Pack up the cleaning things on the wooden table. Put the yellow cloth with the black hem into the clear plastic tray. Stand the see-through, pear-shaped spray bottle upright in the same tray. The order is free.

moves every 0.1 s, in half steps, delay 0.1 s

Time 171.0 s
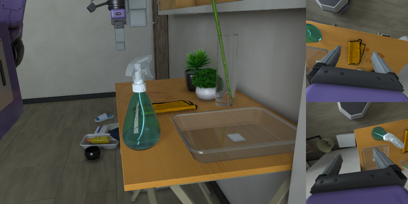C518 R491507385500600500485500599094e469476308 L470530497500600500485500599094e424455430

hold
R498502508501496496500
R497508520504488493500
R493518548511474482500
R489530578518456472500
R484542608523442461500
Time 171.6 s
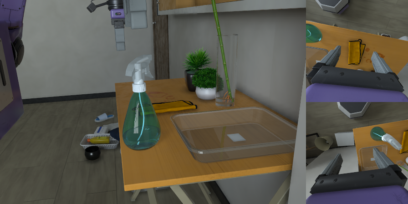C518 R491508388504600502480499598094e470477308 L470530497500600500485500599094e424455430

R478548629528430452500
R474548636531426450500
R472546636532426451500
R474538613528438460500
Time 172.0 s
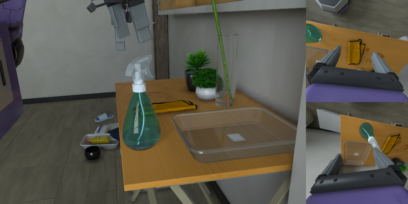C518 R489514403521596516451496587094e474482314 L470530497500600500485500599094e424455430

R480528586521452469500
R487516554514470481500
hold
hold
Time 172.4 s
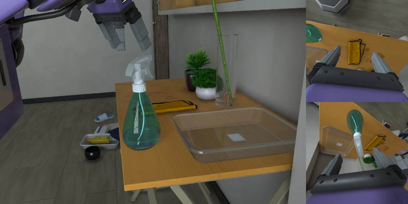C518 R485521422532586539424499565094e477487318 L470530498500600500485500599094e424455430

R499500504502498499500
R500500500
hold
R500502500
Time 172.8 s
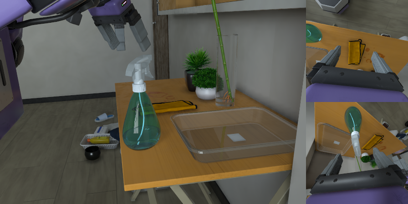C518 R485521423533585541422500562094e477488318 L470530497500600500485500599094e424455430

R503512505
R507528510e510520509
R517554521
R523574529500500500493
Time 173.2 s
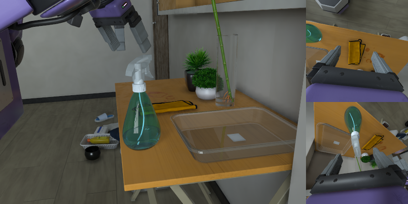C518 R485523424533585541422500562094e478489319 L470530497500600500485500599094e424455430

R524580532 L500500500
R521574529501500498489
R518558524
R514542518
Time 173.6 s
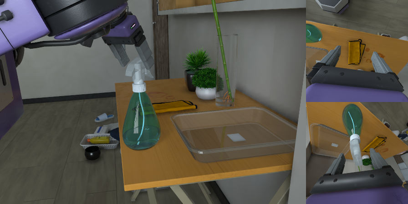C518 R489533428532585541422500562076e480495323 L470530498500600500485500599094e424455430

R509524511500500500500
hold
hold
R500502500500500500460
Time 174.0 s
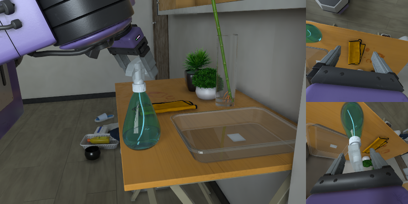C518 R491540431533585541422500562076e481497325 L470530498500600500485500599094e424455430

R498500499500500500460
R500500500500500500460
R500500500500500500464
hold
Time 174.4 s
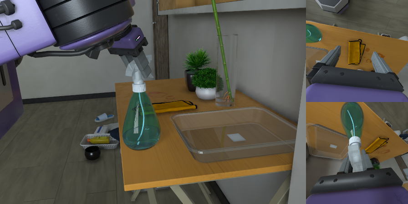C518 R491540431533585541422500562028e481497325 L470530497500600500485500599094e424455430

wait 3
R500488500
R500474500
R500444500
R500418500
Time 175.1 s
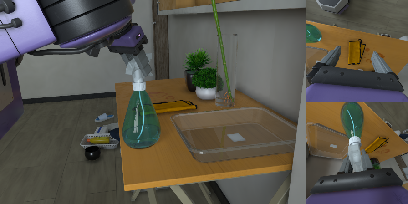C518 R491538431533585541422500562028e481497325 L470530498500600500485500599094e424455430

R509398496502504499500
R525398492501510498500
R549420487502520499500e486470506
R570452480500532500500
